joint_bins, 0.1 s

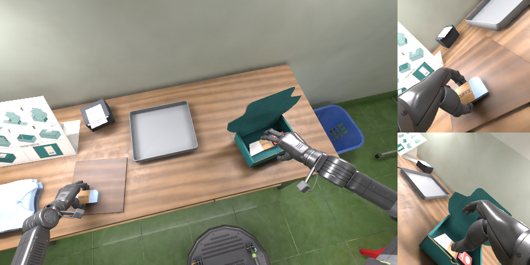R joints 36 71 -29 131 51 -49 33, 465 -230 193, 37 17 -91, 83 38 41, 83, tips 15 -2 124, 24 96 126, 6 96 125, -10 40 66, -21 39 59. L joints 97 76 -119 74 114 -30 -25, 498 549 24, 0 0 -100, -99 16 0, 49, tips 15 -15 124, 23 -79 125, 7 -79 125, -10 -40 59, -21 -40 53. Torso joints 258. Base. Camera 252 86 910, 43 -8 -90, -24 -97 -3

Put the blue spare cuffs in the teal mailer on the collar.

128 128 128 128 128 128 128 221 128 128 128 128 128 128 128 128 128 128 128 128 128 128 128 134 132 129 132 123 124 132 92 128 128 128 128 128 128 128 128 128 128 128 128 128 128 128 128 128 128 128
